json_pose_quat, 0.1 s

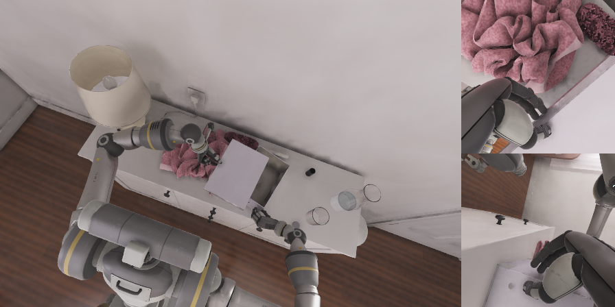R 547 -343 56, 71 41 -57, -51 86 0, 20, tips 13 23 104, 17 55 105, 4 55 105, -10 56 102, -23 58 92. L 655 -96 192, -15 -89 -43, -8 -42 90, 15, tips 12 -27 103, 20 -53 105, 4 -55 105, -9 -36 47, -18 -35 43. Camera 321 -141 1114, 39 1 -92, 32 -94 13
{"right": {"position": [0.547, -0.343, 0.056], "rotation": [0.445, -0.234, 0.856, 0.119], "gripper": 0.020, "thumb": [0.013, 0.023, 0.104], "index": [0.017, 0.055, 0.105], "middle": [0.004, 0.055, 0.105], "ring": [-0.010, 0.056, 0.102], "little": [-0.023, 0.058, 0.092]}, "left": {"position": [0.655, -0.096, 0.192], "rotation": [0.534, 0.841, -0.072, -0.043], "gripper": 0.015, "thumb": [0.012, -0.027, 0.103], "index": [0.020, -0.053, 0.105], "middle": [0.004, -0.055, 0.105], "ring": [-0.009, -0.036, 0.047], "little": [-0.018, -0.035, 0.043]}}

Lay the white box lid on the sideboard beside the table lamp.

{"right": {"thumb": [0.012, 0.023, 0.104], "index": [0.018, 0.056, 0.105]}, "left": {"position": [0.635, -0.051, 0.188], "rotation": [0.535, 0.842, -0.057, -0.034], "gripper": 0.000, "thumb": [0.015, -0.056, 0.089], "index": [0.018, -0.038, 0.099], "middle": [0.004, -0.037, 0.096], "ring": [-0.009, -0.035, 0.047]}}
